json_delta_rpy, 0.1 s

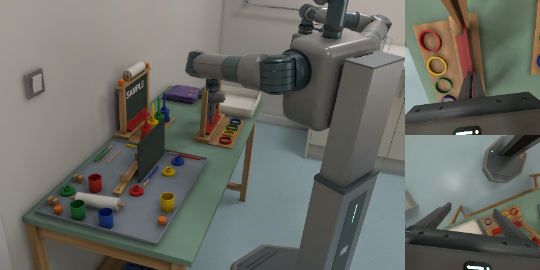R 423 -385 1109, 1 0 -100, 0 100 0, 128. L 678 -61 810, 0 0 -100, 84 54 0, 5. Base. Camera -665 1206 1671, 66 -60 -46, -65 -76 6

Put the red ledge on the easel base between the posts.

{"left": {"position": {"x": -0.3, "y": 0.0, "z": -0.4}, "rotation": {"roll": 0.1, "pitch": 0.2, "yaw": -0.1}, "grip": 0.17}}
